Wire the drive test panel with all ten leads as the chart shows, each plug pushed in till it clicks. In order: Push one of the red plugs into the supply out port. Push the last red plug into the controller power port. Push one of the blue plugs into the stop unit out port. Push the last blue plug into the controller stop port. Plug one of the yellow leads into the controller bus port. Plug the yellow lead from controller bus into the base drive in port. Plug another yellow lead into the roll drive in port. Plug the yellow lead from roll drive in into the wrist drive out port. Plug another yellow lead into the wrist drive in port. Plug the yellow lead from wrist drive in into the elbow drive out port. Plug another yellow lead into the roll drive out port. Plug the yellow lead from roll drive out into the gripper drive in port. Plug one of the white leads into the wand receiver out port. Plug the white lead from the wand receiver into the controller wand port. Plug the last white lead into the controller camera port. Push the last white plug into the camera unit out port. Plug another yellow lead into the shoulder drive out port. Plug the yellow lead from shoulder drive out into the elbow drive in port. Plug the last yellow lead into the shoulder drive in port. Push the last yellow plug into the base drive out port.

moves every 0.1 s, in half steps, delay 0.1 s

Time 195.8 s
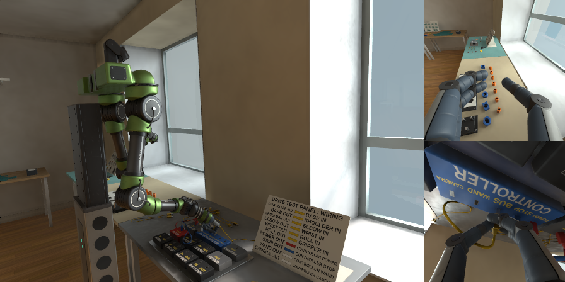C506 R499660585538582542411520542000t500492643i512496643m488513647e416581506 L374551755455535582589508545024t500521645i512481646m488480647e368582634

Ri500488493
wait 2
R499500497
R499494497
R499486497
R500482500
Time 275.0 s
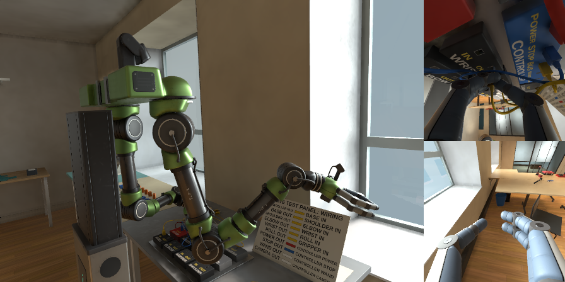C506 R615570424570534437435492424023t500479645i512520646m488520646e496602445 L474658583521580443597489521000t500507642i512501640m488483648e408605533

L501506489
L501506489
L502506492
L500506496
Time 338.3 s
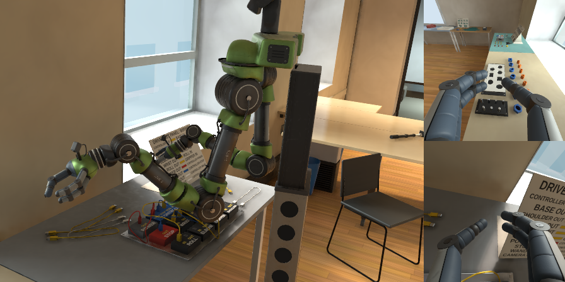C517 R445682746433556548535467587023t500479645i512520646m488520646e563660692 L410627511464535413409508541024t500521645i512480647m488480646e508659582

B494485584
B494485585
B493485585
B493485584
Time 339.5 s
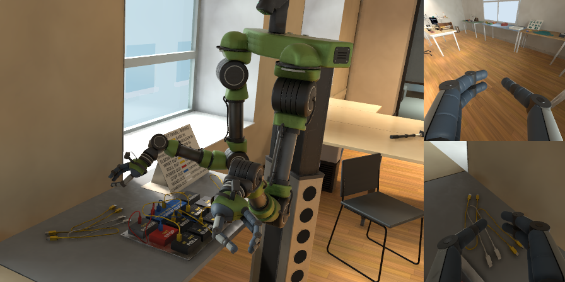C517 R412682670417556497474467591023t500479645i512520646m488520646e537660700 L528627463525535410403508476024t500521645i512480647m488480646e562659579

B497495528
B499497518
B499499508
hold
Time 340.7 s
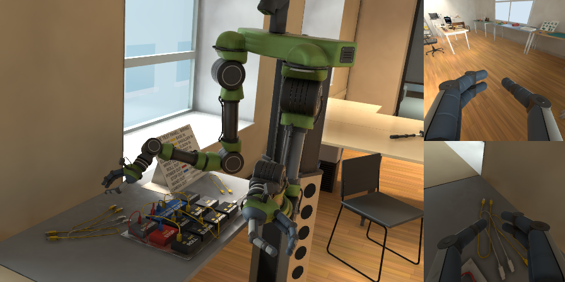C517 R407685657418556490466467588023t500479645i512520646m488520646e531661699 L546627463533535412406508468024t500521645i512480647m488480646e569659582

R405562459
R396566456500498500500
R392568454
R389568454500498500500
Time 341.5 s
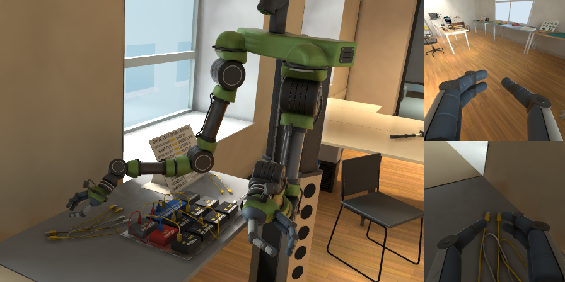C517 R375706643418556488464467587023t500479645i512520646m488520646e499658691 L546627463533535412406508468024t500521645i512480647m488480646e569659582

R434564474
R458554483
R476540492
R492524497
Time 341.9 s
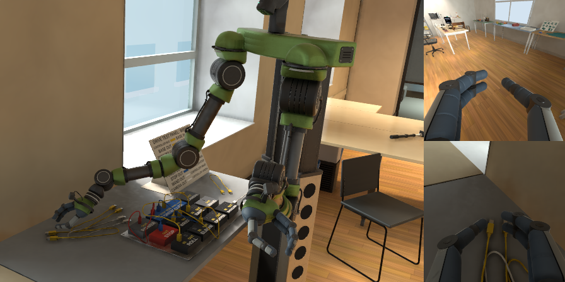C517 R364716639418556487464467587023t500479645i512520646m488520646e484653686 L546627463533535412406508468024t500521645i512480647m488480646e569659582

hold
hold
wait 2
R500506503
R498514504499498499500
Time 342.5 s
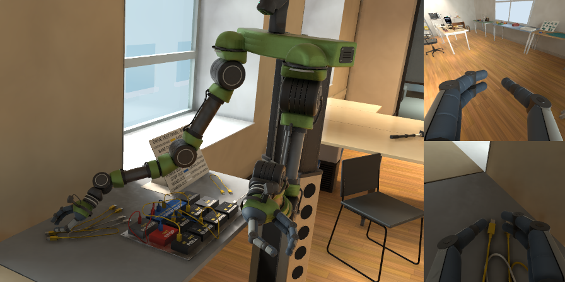C517 R364718638418556487464467587023t500479645i512520646m488520646e481651685 L546627463533535412406508468024t500521645i512480647m488480646e569659582

R494528505499496499500
R491540508499494499500
R492546509
R494546508500496497500
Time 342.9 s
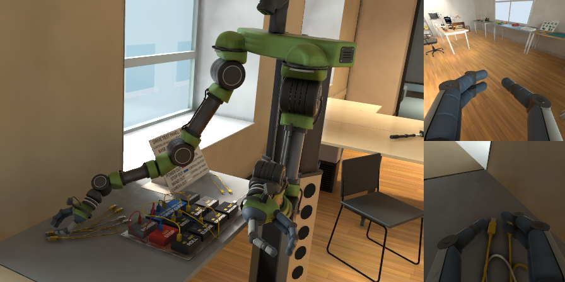C517 R363722639419556486462467586023t500479645i512520646m488520646e477650684 L546627463533535412406508468024t500521645i512480647m488480646e569659582

R498540504
R501534501t500502500i500498500m500497500
R501524501t500503499
R501516501t500502500i500497500
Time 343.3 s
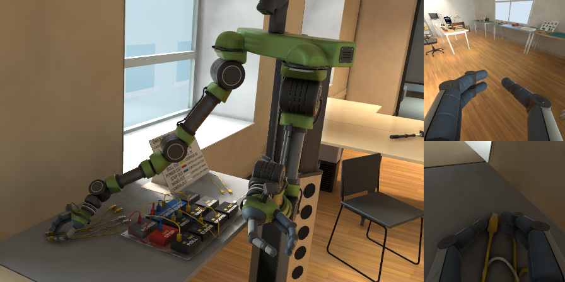C517 R362729639420557484460468586023t500479645i512520646m488520646e470645683 L546627463533535412406508468024t500521645i512480647m488480646e569659582

R501510501i500499500m500499500
R503506503t500505499i500495499m500496499
R504506502t500510496i500491497m500491497
Rt500513495i500489496m500489496
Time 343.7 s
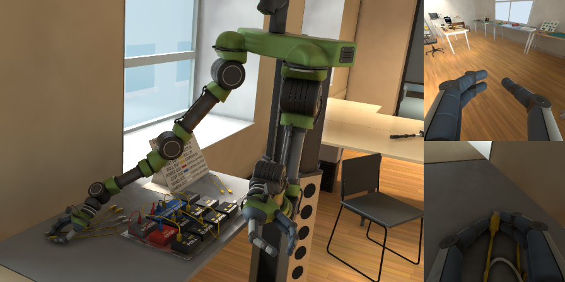C517 R361731639419557484460468586016t500483644i512517646m488517646e467643682 L546627463533535412406508468024t500521645i512480647m488480646e569659582

Rm500491497
Rt500508498m500490497
Ri500498500m500489497
Ri500498500
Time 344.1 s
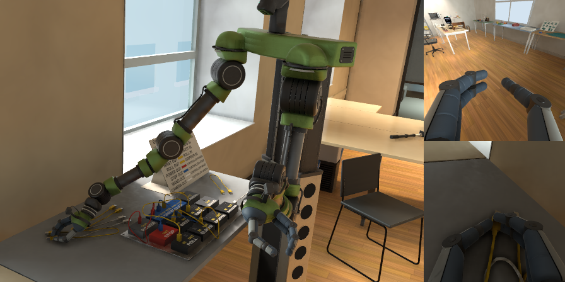C517 R362731639419557484460467586004t500489642i512507643m488515645e467642682 L546627463533535412406508468024t500521645i512480647m488480646e569659582

Rm500488496
Rt500508497i500498500m500487496
hold
hold
R503492503t500515493i500494497m500481493
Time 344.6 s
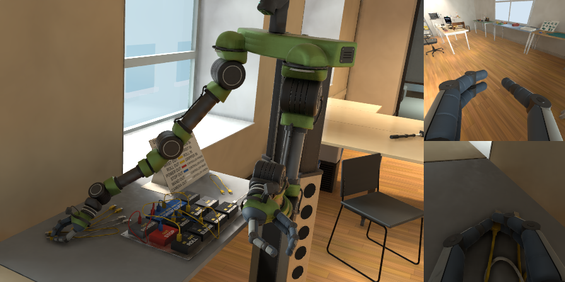C517 R362731639420557485460467586003t500490643i512504643m488515646e467642682 L546627463533535412406508468024t500521645i512480647m488480646e569659582

R503480503t500520489i500490495m500477490
R503458503499500501500t500520489i500490495m500476489
R505436503t500513494i500497499m500478491
R512408505497500505500t500506498i500502501m500482493
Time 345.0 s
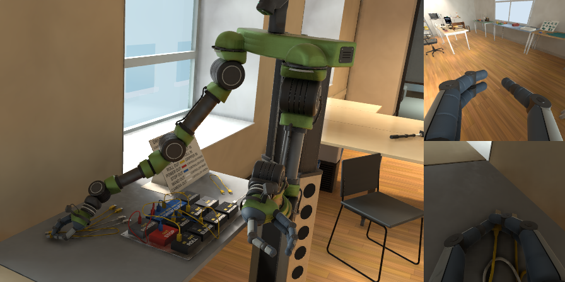C517 R361728639420557484460468586000t500492642i512499640m488516647e470645683 L545627463533535412406508468024t500521645i512480647m488480646e569659582

R522388507497500508500t500503500i500505503m500484495
R532372509498500513500t500505499i500503502m500483494
R538362509498500518500t500509496i500499500m500482493
R543356510497500521500t500514493i500496497m500481491
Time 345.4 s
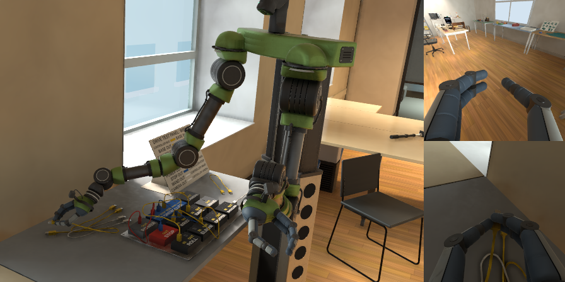C517 R365711640417554483461467586002t500489644i512503643m488515647e483652687 L546627463533535412406508468024t500521645i512480647m488480646e569659582

R546354510496500522500t500516491i500494496m500479490
R548352511496500522500t500518491i500494497m500477489
R549352513494500524500t500519490i500493497m500474487
R549350513494500524500
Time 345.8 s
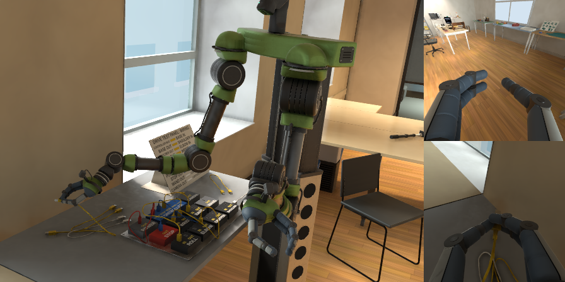C517 R371689642412544483465465587000t500491642i512499641m488515647e496658690 L546627463533535412406508468024t500521645i512480647m488480646e569659582

R548352511494500524500i500493497m500473487
R543350510496500522500i500494497
R538350509496500522500
R528348507496500522500
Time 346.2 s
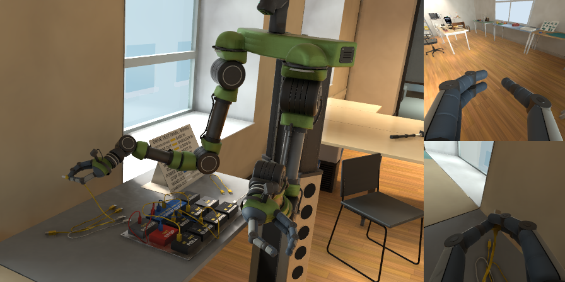C517 R378665643407532482470463588000t500491642i512498641m488515647e505660692 L546627463533535412406508468024t500521645i512480647m488480646e569659582

R521348508496500522500
R514348506496500520500m500472486
R511346506496500520500t500514494i500498499m500476489
R510344505496500520500t500508498i500502502m500480492
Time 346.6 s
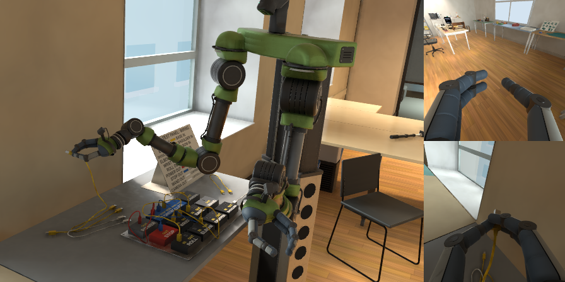C517 R381641644404522481474461588000t500491642i512498641m488515647e506660692 L546627463533535412406508468024t500521645i512480647m488480646e569659582

R510344505496502520500t500504499i500505502m500483493
R510346505496500520500t500505498
R510346505495500521500t500507498
R510346505495500521500
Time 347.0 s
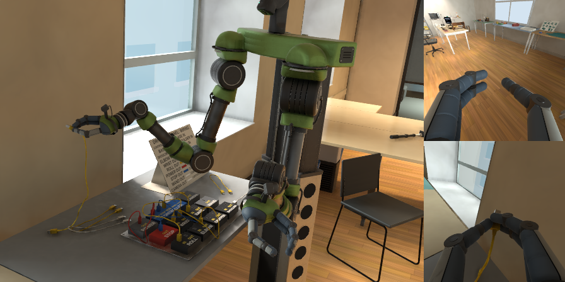C517 R383617644403511481478461589002t500489644i512502643m488514647e499658690 L546627463533535412406508468024t500521645i512480647m488480646e569659582

R510344505496500520500
R510344505496500520500t500509496m500485494
R510346505496500520500
R507358505496502520500
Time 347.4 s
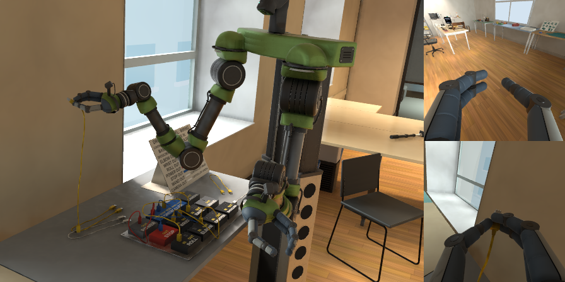C517 R384592645402500480482461590002t500489645i512503643m488514647e487654687 L546627463533535412406508468024t500521645i512480647m488480646e569659582

R507374505496502517500
R507402505498500513500
R505428503498500510500
R505458503
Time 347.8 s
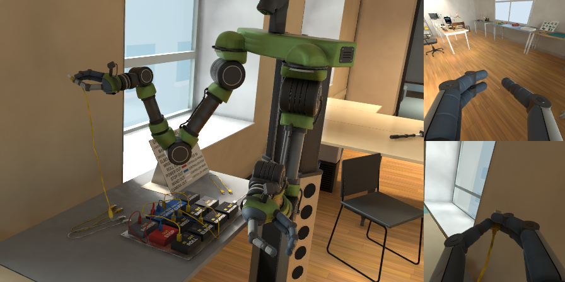C517 R384573645402492481486461591002t500489644i512503643m488514647e475648683 L546627463533535412406508468024t500521645i512480647m488480646e569659582

R503478503
hold
hold
hold
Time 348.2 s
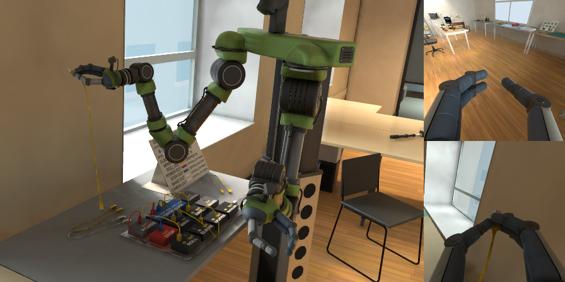C517 R385569645402490481487461591002t500489644i512503643m488514647e472646682 L546627463533535412406508468024t500521645i512480647m488480646e569659582

hold
hold
hold
hold
